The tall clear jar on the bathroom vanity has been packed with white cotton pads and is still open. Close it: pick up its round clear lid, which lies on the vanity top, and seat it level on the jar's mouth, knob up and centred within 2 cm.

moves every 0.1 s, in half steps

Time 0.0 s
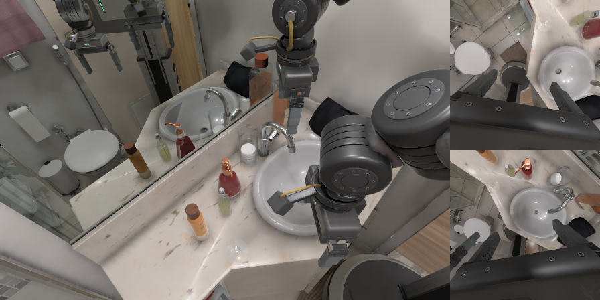C548 R526589354500600500502500600110e580510385 L532611296501600500502500600110e574512251

R500500500500500500493
R496508497
R489520492499498503486
R478542482501496506500
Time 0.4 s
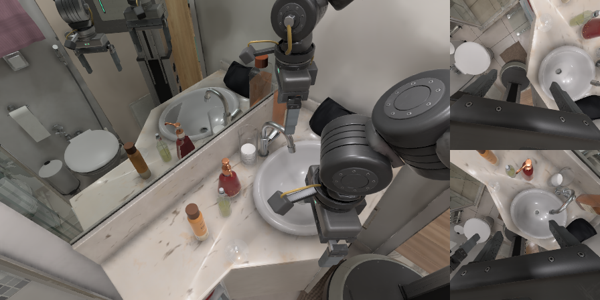C548 R525592353499600499501501600095e579511385 L532611296501600500502500600110e574512251

R468562473500492509493
R458580467499490512500e457556498
R452590463498488514493e451574503
R451596461499488516500
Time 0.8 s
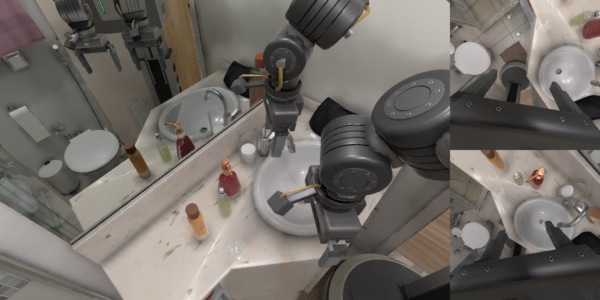C548 R517607347492600499494501600081e572520385 L532611296501600500502500600110e574512251

R452598459497488517493e453580493
R453596456497486517500e456582490
R454598453497486517493e459578484
R455596451499488516500e463572473
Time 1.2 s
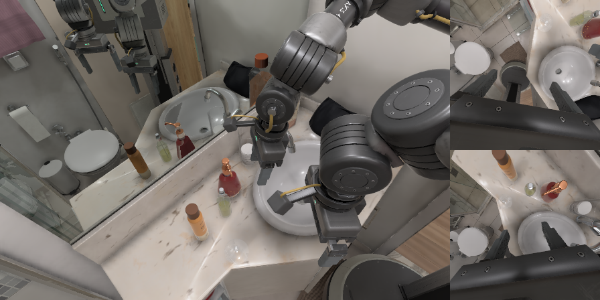C548 R508625339482598496486501599067e563535382 L532611296501600500502500600110e574512251

R457598450499488516493e464572466
R457596447498490514500e469568462
R459596446497490512493
R461596445499492512500
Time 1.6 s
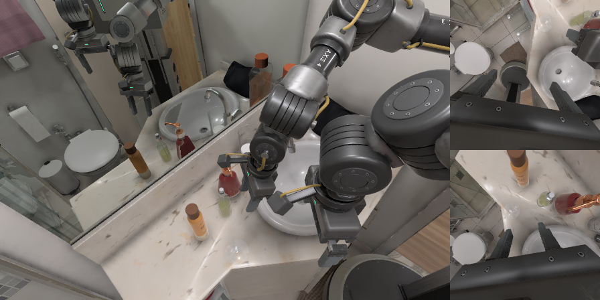C548 R500644329474596494479501598053e557549374 L532611296501600500502500600110e574512251

R463594444498492510493
R467592443500494509500
R470590446
R472582449e487568431
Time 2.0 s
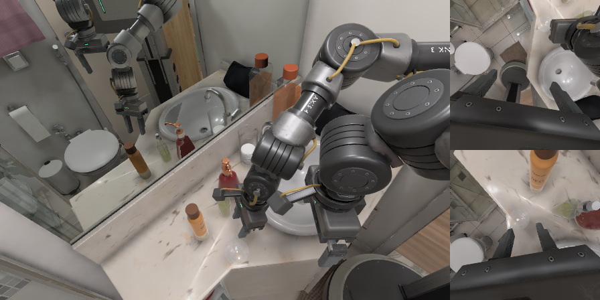C548 R493662319471595493476500597046e553564363 L532611296501600500502500600110e574512251

R476570458e494558435
R482552466
R489536476
R493522486
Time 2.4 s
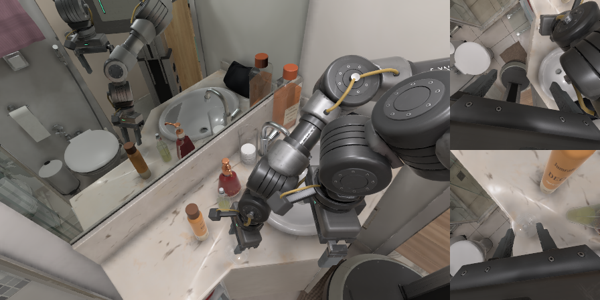C548 R490671312470595493476500597046e552573352 L532611296501600500502500600110e574513251

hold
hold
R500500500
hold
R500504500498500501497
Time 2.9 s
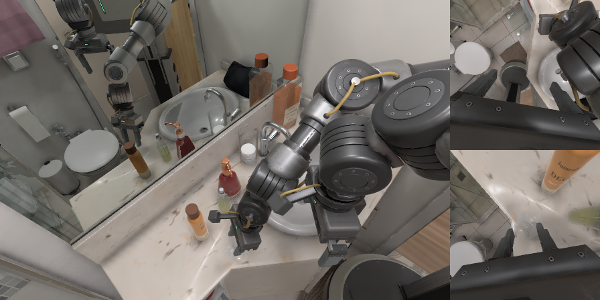C548 R490672312470595493476500597046e552575351 L532611296501600500502500600110e574513251

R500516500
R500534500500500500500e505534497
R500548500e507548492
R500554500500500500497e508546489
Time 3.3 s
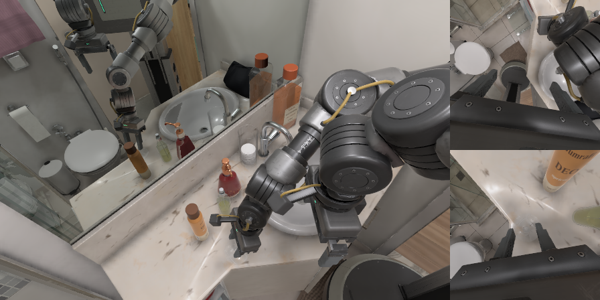C548 R490677312470595493476500597043e552580351 L532611296501600500502500600110e574512251

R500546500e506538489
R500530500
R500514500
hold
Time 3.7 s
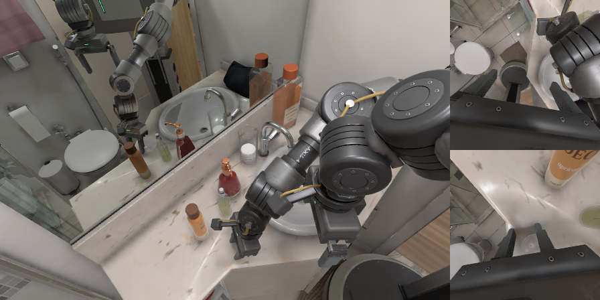C548 R489684312470595492476500597040e553585349 L532611296501600500502500600110e574512251

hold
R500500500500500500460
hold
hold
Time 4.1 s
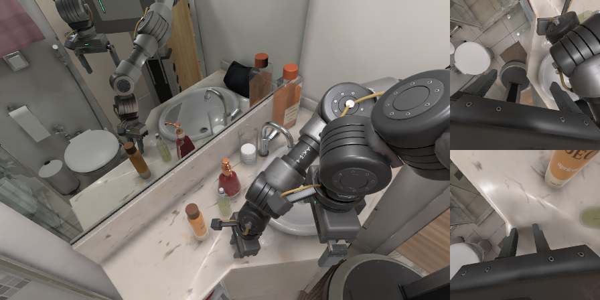C548 R489684312470595492476500597024e553586349 L532611296501600500502500600110e574512251

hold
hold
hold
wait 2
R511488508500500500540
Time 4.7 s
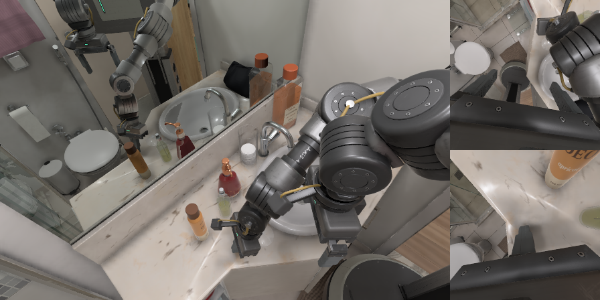C548 R489684312470595492476500597000e553586349 L532611296501600500502500600110e574512251

R522476518500500500540
R542464533500500500540
R562464542500500500530
R579472545
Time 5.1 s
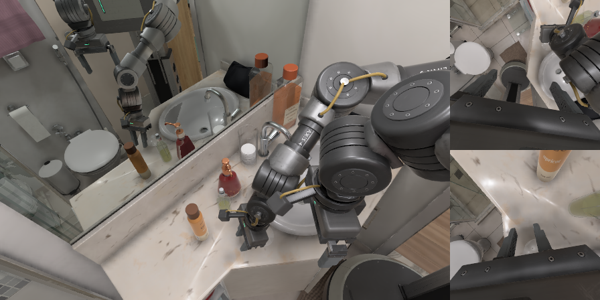C548 R496679317470595493476500597042e553579361 L532611296501600500502500600110e574512251

R581488541e509470580
R567514530
R545534521
R524540509
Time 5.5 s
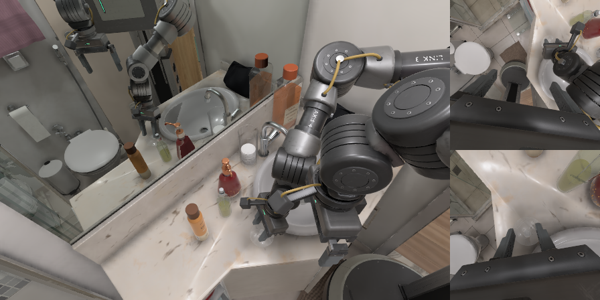C548 R509680324469595493476500597043e554577372 L532611296501600500502500600110e574512251

R509532505
R501518502
R502508499
hold
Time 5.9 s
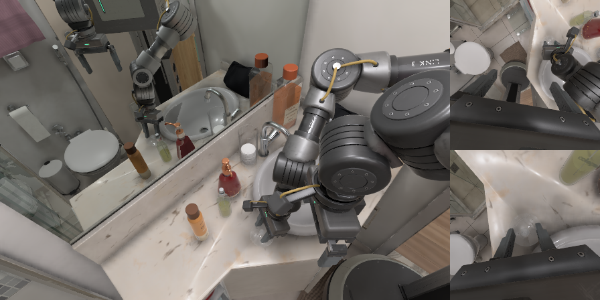C548 R510684324470595493476500597043e555580373 L532611296501600500502500600110e574512251

R501500497500500500460
R500500500500500500460
R498500501500500500460
hold
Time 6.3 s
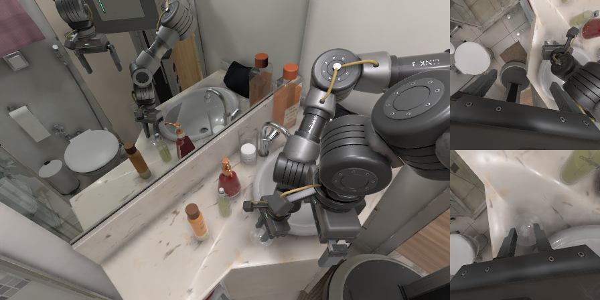C548 R510684324470595493476500597035e555580372 L532611296501600500502500600110e574512251

R500498500500500500472
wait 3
R500500500
hold
hold
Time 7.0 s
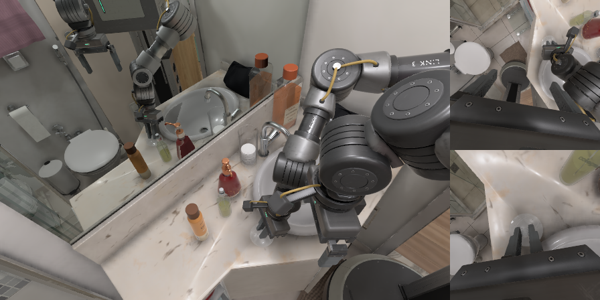C548 R510684324470595493476500597016e555580372 L532611296501600500502500600110e574512251

R500490500
R500476500
R500460504
R500452509
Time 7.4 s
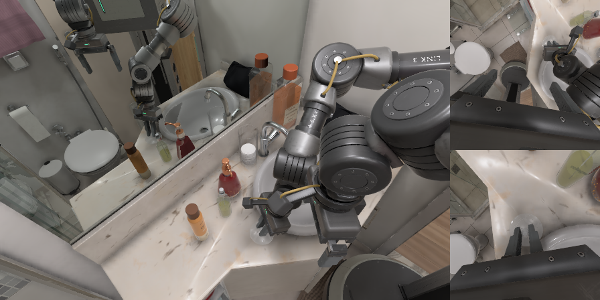C548 R510679325470595493476500597016e555578374 L532611296501600500502500600110e574512251

R499442521500502500500e503452525
R496434535500506500500e505444531
R498430556500512500500
R497428570500516500500
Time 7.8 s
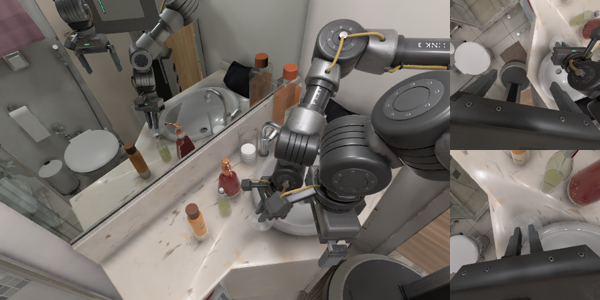C548 R510667332469595494481500598016e556568380 L532611296501600500502500600110e574513251

R495428588500520500500
R493430598501524497500
R493434607501526497500e533454566
R491436608500526500500e537454564
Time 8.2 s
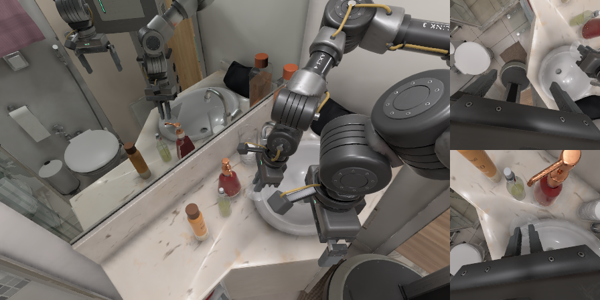C548 R509654351469595499496500600016e562559393 L532611296501600500502500600110e574513251

R493438612500526500500
R493438612500526500500e542480566
R494442613500526500500
R493450616500526500500
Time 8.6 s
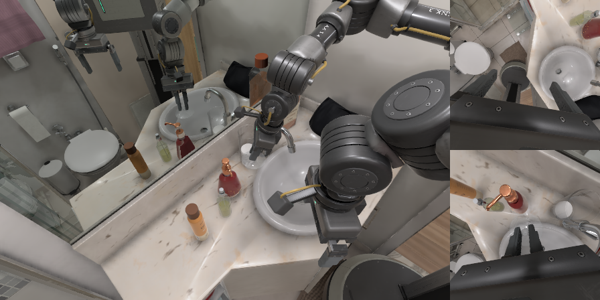C548 R507642372469595504513501599016e570554406 L532611296501600500502500600110e574512251

R492458619502524499500
R493470616502522499500
R494484605502518499500
R494494591501512502500e524500528
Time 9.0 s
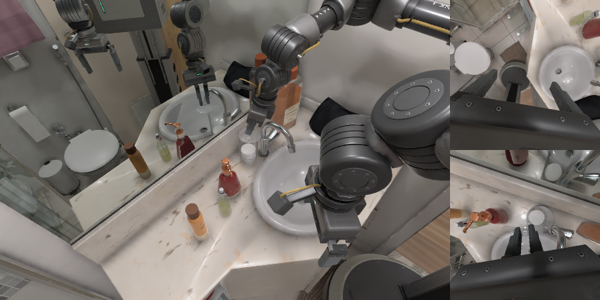C548 R506637394471595508527500596016e577553414 L532611296501600500502500600110e574512251

R496500566501506502500
R496504544
R499504521
hold
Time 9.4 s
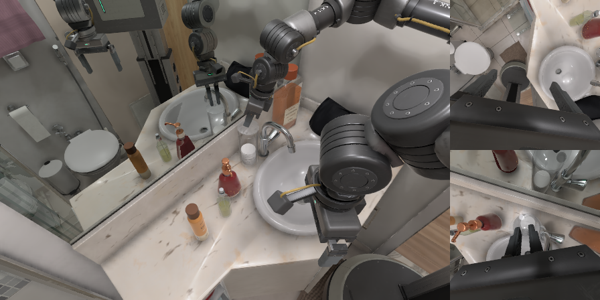C548 R505638402470595509528500596016e580553417 L532611296501600500502500600110e574512251

hold
hold
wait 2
R500508500
R500516500
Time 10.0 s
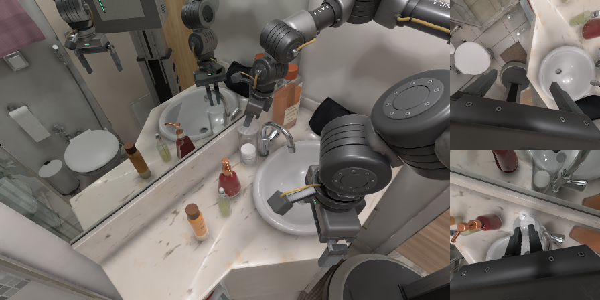C548 R505638401470595509528500596016e580553417 L532611296501600500502500600110e574512251

R500522500
R500520500
R500516500
R499510498
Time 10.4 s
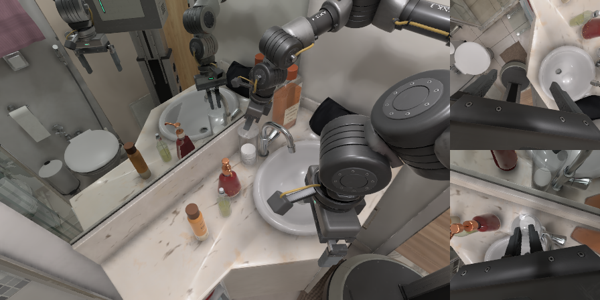C548 R505642402470595509528500596016e579556417 L532611296501600500502500600110e574512251

R499504498
hold
hold
R500500500500500500529
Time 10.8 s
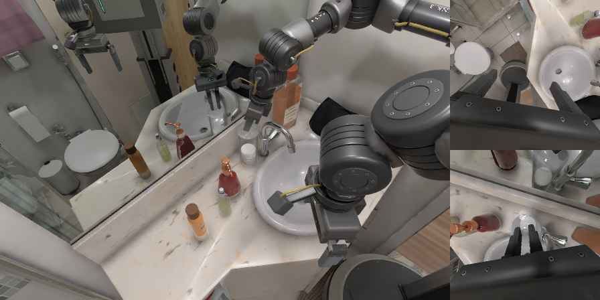C548 R505643401470595509528500596016e579556417 L532611296501600500502500600110e574512251

hold
hold
hold
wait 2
R502496499
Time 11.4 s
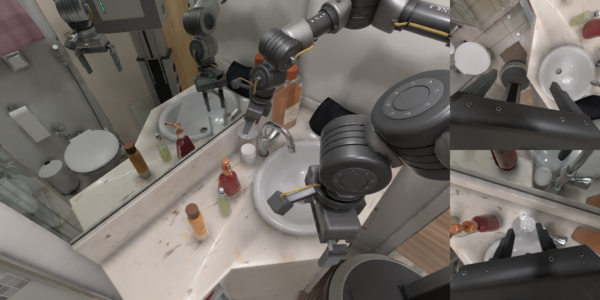C548 R505643401470595509528500596045e579556417 L532611296501600500502500600110e574512251

R506484499
R512470497500500500507
R527452492
R544440486500500500519e532460520
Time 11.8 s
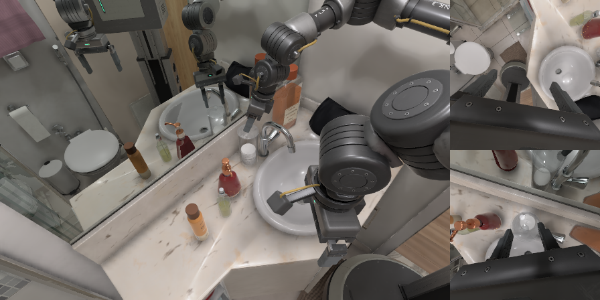C548 R507638401470595509528500596052e581554419 L532611296501600500502500600110e574512251

R568438481
R587448474500500500511
R594464474 L502498499
R584474476499500498504
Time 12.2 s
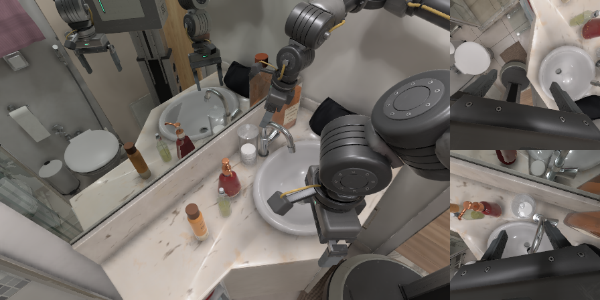C548 R520629397469595509528500596076e590548425 L532611296501600500502500600110e574513251

R563482484
R543488489
R523494492
hold
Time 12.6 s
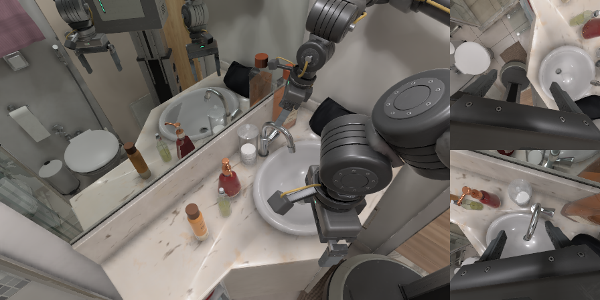C548 R531625394470595509528500596080e595547428 L532611296501600500502500600110e574512251

R504500498
hold
hold
hold
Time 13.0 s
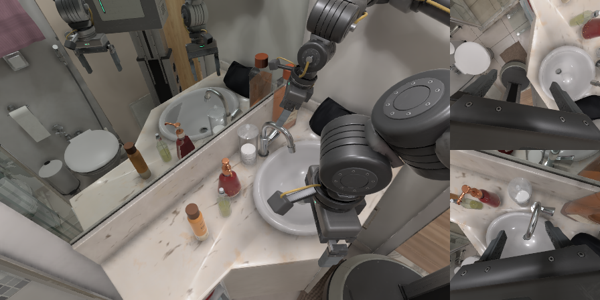C548 R532625394470595508528500596080e595547428 L532611296501600500502500600110e574512251

hold
hold
hold
hold
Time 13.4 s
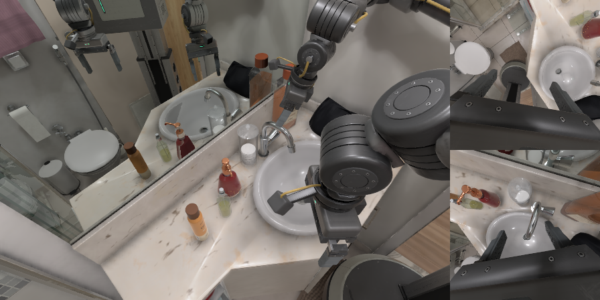C548 R532625394470595508528500596080e595547428 L532611296501600500502500600110e574512251

done
